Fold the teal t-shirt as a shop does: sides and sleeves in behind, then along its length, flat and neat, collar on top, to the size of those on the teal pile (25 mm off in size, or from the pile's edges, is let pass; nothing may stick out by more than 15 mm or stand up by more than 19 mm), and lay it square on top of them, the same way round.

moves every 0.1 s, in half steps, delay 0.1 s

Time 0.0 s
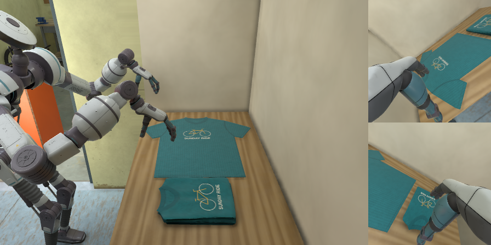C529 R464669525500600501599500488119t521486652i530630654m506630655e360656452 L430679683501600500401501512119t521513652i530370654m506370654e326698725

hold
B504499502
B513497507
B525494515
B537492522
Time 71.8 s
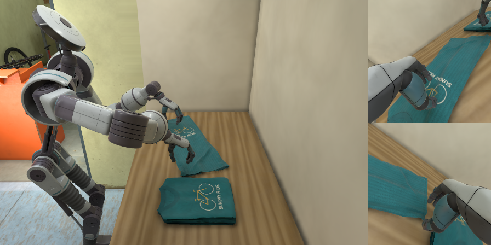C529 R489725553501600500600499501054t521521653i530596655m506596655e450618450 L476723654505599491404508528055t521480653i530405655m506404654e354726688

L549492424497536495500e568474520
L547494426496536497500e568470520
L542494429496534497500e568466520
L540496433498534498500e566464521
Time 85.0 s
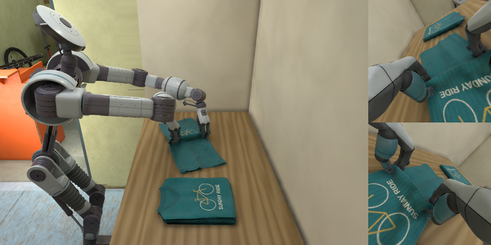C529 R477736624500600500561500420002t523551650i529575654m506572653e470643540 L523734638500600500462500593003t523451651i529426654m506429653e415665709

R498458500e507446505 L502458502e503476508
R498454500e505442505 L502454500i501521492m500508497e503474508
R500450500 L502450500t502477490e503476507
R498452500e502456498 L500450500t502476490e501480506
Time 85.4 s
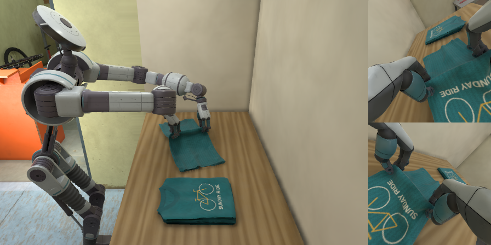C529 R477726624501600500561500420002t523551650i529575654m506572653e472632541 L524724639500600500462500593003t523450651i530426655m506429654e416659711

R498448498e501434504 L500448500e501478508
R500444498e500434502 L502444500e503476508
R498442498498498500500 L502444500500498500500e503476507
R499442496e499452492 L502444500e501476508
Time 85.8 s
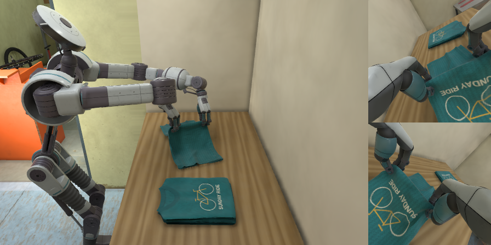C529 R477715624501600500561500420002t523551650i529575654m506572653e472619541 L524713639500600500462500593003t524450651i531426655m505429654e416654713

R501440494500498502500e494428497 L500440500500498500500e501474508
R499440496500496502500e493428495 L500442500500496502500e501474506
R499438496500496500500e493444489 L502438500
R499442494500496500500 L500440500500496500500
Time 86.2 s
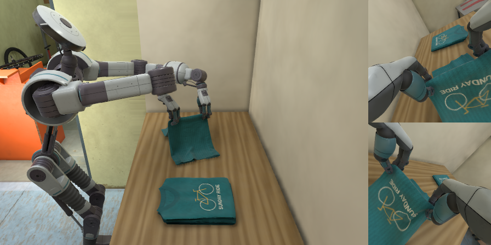C529 R477701623500600500563500422002t523551650i529575654m506572653e471606539 L524699639500600500460500592003t524450651i531426655m505429654e417648714

R501458494 L500456500
R500482498 L500482500
hold
hold
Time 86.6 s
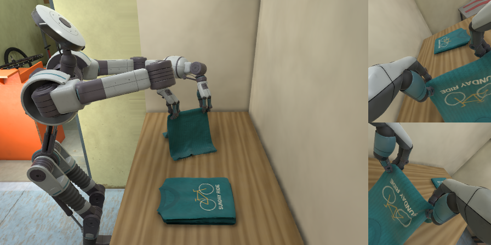C529 R476694622500600500564500423002t523551650i529575654m506572653e470602537 L524692639500600500458500591003t524450651i531426655m505429654e417646715

hold
hold
hold
hold
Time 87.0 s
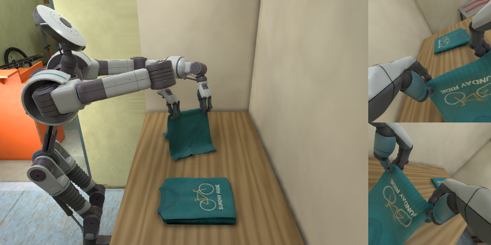C529 R477694622500600500564500423002t523551650i529575654m506572653e470602537 L524692639500600500459500591003t524450651i531426655m505429654e417646715

L500500500
hold
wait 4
R501474496500498500500e494470497 L500476500500498500500
R501450494500496500500e487434492 L500450500500496500500
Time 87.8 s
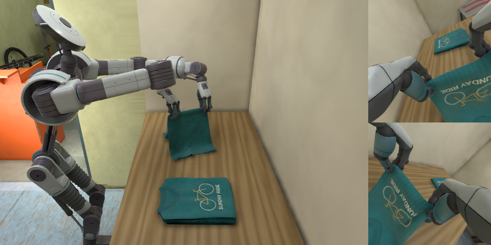C529 R476694622500600500564500423002t523551650i529575654m506572653e470600537 L524692639500600500458500591003t524450651i531426655m505429654e417646715

R499438490500494500500e484426486 L498436500500494500500
R498442488500494500500 L494444497500494500500
R502444486500492500500 L496444497500494500500
R504448484500492502500 L500446498500492500500
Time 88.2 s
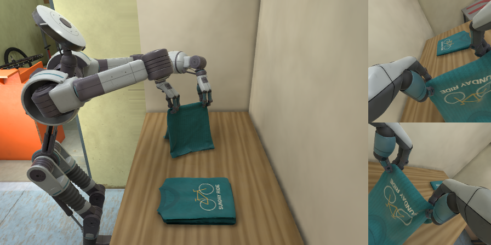C529 R477681620501600500567500426002t523551650i529575654m506571653e467587533 L523679638500600500455500589003t524450651i531426655m505429654e417640716

R505452482500492502500 L500450498500490500500e499472506
R503452482500490500500 L499452496500490500500e497474506
R503452482500490500500 L497454495500492500500e499476504
R503456482498492500500 L497456495500492500500
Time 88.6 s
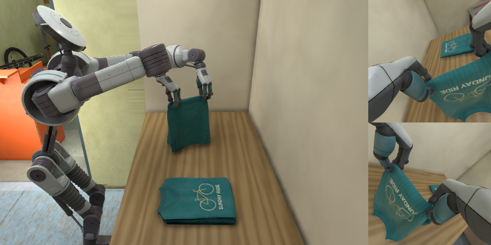C529 R478670616500600500572500431002t524551650i529575654m506571653e466581526 L523668638500600500448500586003t523450651i531426655m505429654e417635717

R503462480498492500500 L497462495500490500500
R505464480500490500500e488472468 L499462496498490500500
R507468479500490500500e482460469 L499468494500490500500
R507470477500490500500e476448472 L499470494500490500500
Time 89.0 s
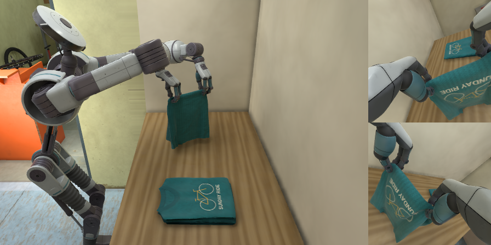C529 R479662612500600500577500436002t524551650i529575654m506571653e463575519 L522660637500600500442500582003t523450651i531426655m505429654e417631718

R505472479500490500500e480460471 L497470492500490500500
R505472480500490500500e486476468 L497470492500492500500
R505482479500492500500e492490469 L497484492500492502500
R509478481500492500500 L503478494500492500500
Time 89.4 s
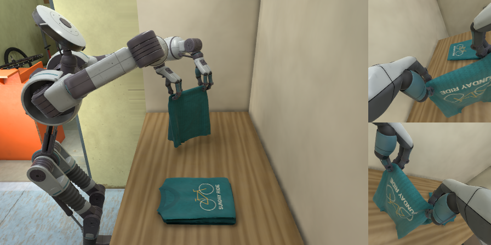C529 R480656607500600500581500442002t524551650i529575654m506571653e459568513 L521654635500600500437500578003t523450651i531426655m505429654e417628717

R508482485500494500500 L501482494500492500500
R504488486500494500500 L497490493500494500500
R501490492 L498492498
hold
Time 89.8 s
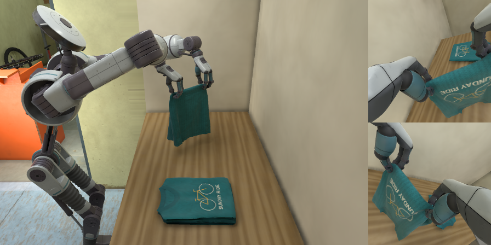C529 R481652604501600500584499446002t524551650i528575654m506571653e458567508 L521651634500600500433500574003t523450651i531426655m505429654e417626717

hold
L502500502
hold
hold
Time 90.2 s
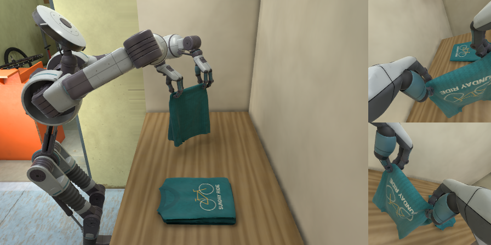C529 R481652604501600500584499446002t524551650i528575654m506571653e458567508 L522651634500600500433500574003t523450651i531426655m505429654e417626717

L500498498
L500496498
L500498500
hold
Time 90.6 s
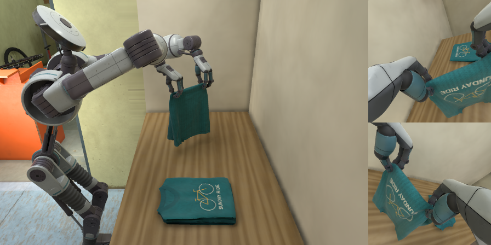C529 R481652604501600500584499446002t524551650i528575654m506571653e458567508 L522650634500600500433500574003t523450651i531426655m505429654e417626717

hold
hold
hold
B499498499
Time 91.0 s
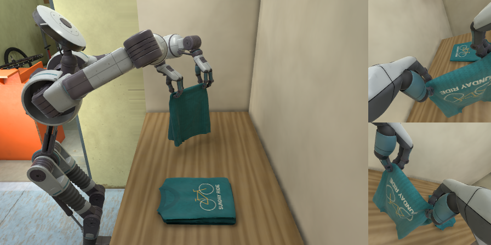C529 R481652604501600500584499446002t524551650i528575654m506571653e458567508 L522650634500600500433500574003t523450651i531426655m505429654e417626717

B497493497
B495487494
B493481491
B491476489
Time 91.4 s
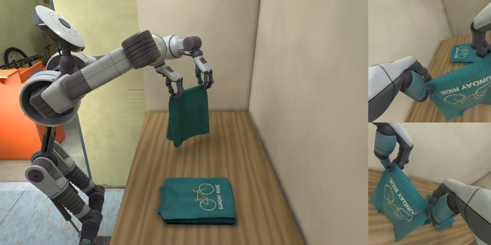C529 R481652597500600499583499444002t524551650i528575654m506571653e456567501 L521651626500600500434500575003t523450651i531426655m505429654e418626711

B490472487
R498498496 B488469485
B487466484
B487465484
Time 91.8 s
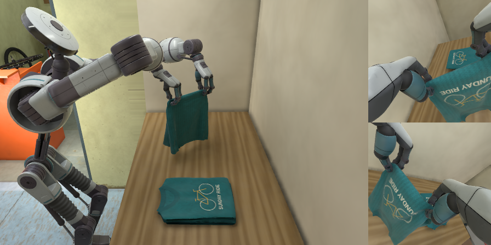C529 R478652576500600500581499441002t524551650i528575654m506571653e449567481 L520651603500600500438500578003t523450651i531426655m505429654e421626693

B487465484
B487467484
B488469485
B489472487
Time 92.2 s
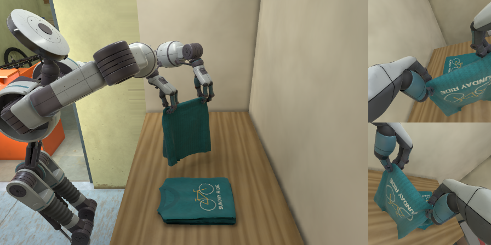C529 R475652553501600500578500437002t524551650i529575654m506571653e441567460 L518650578500600500442500581003t523450651i531426655m505429654e423626673

B491476489
B493481491
B495487494
B497493496
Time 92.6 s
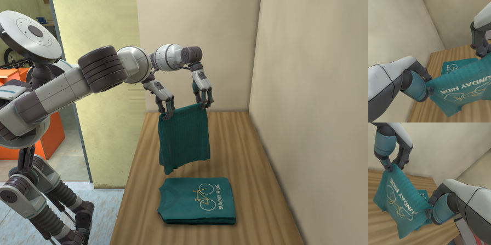C529 R472652539501600500576500435002t524551650i529575654m506571653e436567448 L516650564500600500444500583003t523450651i531426655m505429654e424626661

hold
hold
hold
hold
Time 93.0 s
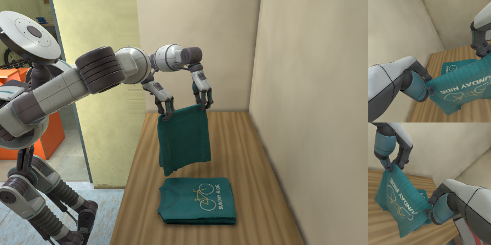C529 R472652540500600500576499435002t524551650i529575654m506571653e436567448 L516650564500600500444500583003t523450651i531426655m505429654e424626661

hold
hold
hold
hold
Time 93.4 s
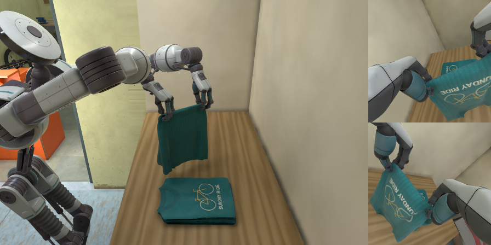C529 R472652539501600500576499435002t524551650i529575654m506571653e435567448 L516650563500600500444500583003t523450651i531426655m505429654e424626661

hold
hold
hold
hold
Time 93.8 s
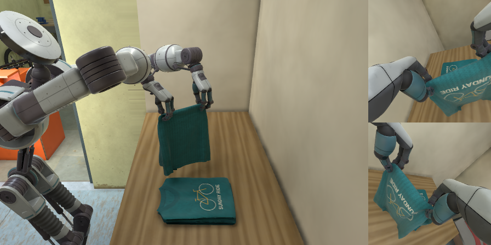C529 R472652539500600500576499435002t524551650i529575654m506571653e435567448 L516650564500600500444500583003t523450651i531426655m505429654e424626661

hold
hold
hold
hold
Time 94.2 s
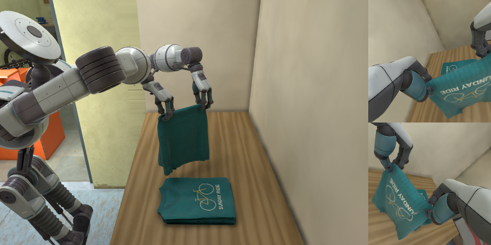C529 R472652539501600500576499435002t524551650i529575654m506571653e435567448 L516650564500600500444500583003t523450651i531426655m505429654e424626661

hold
hold
hold
hold
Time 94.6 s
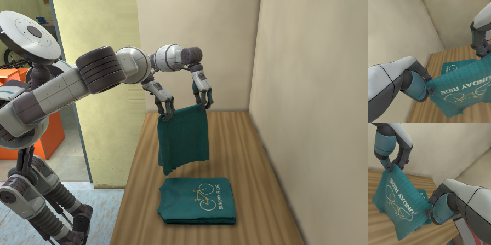C529 R472652539501600500576499435002t524551650i529575654m506571653e435567448 L516650563500600500444500583003t523450651i531426655m505429654e424626661

hold
hold
hold
hold
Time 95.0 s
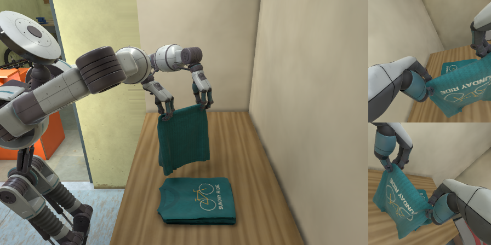C529 R472652539501600500576499435002t524551650i529575654m506571653e435567448 L516650564500600500444500583003t523450651i531426655m505429654e424626661

hold
hold
hold
hold
hold
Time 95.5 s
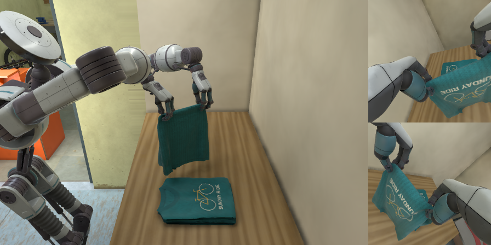C529 R472652539501600500576499435002t524551650i529575654m506571653e435567448 L516650564500600500444500583003t523450651i531426655m505429654e424626661

hold
hold
hold
R502498492500498500500 L496498496500496500500
R502496484500494502500 L494498494500494500500
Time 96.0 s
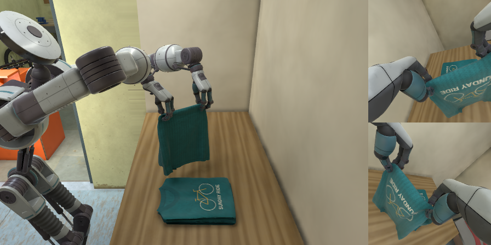C529 R472652539500600500576499435002t524551650i529575654m506571653e435567447 L515650563500600500443500582003t523450651i531426655m505429654e424626661

R502494478500490502500 L492496490500492500500
R502494474500490500500 L492496490500490500500
R502496472500490498500 L490496490500488500500
R500496470500488500500 L488496490500488500500
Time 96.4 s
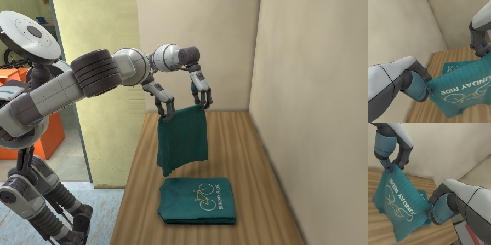C529 R472651533500600500581500441002t524551650i529575654m506571653e433567440 L514650561500600500437500578003t523450651i531426655m505429654e423625661

R500494468500486500500 L488494488500486500500
R502494466500484500500 L486494486500484500500
R500496464500484500500 L484494486500484500500
R500496462502484500500 L482494484500484500500
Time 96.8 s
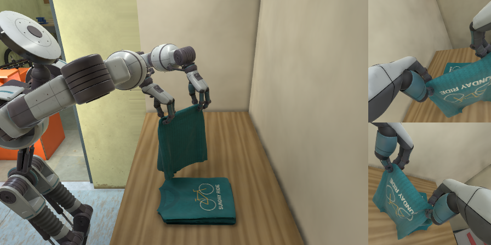C529 R473650526500600499587500451002t524551650i528575654m506571653e430569429 L511649558500600500429500570003t522450651i531426655m505428654e423624662

R500494462502484500500i501480493e472504442 L480494484500484500500m501509496
R500494460500482500500 L478496482500482500500
R498496460500482500500 L476494482500482500500
R498496458500482500500m500494498 L476494482500482500500e500484500
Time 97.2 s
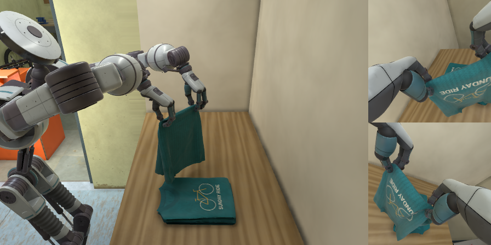C529 R473649518500600500593500463002t525551651i530575654m506571652e424571417 L506648555500600500420500560003t522450651i531426655m506428654e422623662

R498496458500482500500 L474496480500482500500
R498496458500480500500t500522491 L472496478500480500500
R496498458500480500500 L470496478500480500500
R496498460500482500500 L470498478500482500500
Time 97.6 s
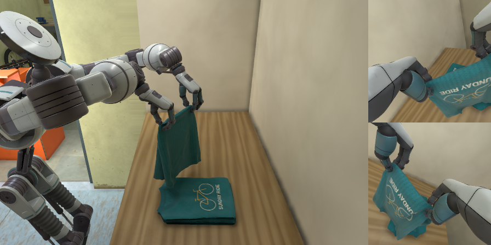C529 R472648509500600500597500477001t526551651i530575655m506571653e416575404 L500647550500600499412501548003t521450651i531426655m506428654e423620662

R496498460500482500500i499479492m501494497e460516446 L468500478502482500500
R496500462500480500500e458516446 L468498478502482500500
R494498462500482500500 L466498476500482500500
R492500462500482500500 L464498474500482500500
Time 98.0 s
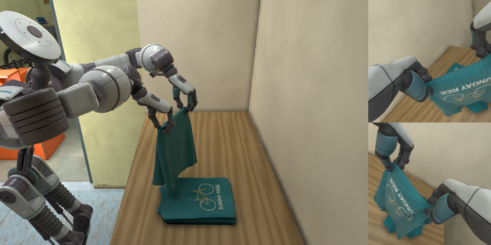C529 R471648500500600499600499491001t526551651i530575655m506571653e408579393 L493646545501600500406501535003t521450651i531426655m506428654e424618660

R490502464502482502500 L462502476500482502500
R490500466502482502500 L462500476500482502500
R490500466500484500500 L462500476502482500500
R488502468500484500500 L460500478502484500500e514482482
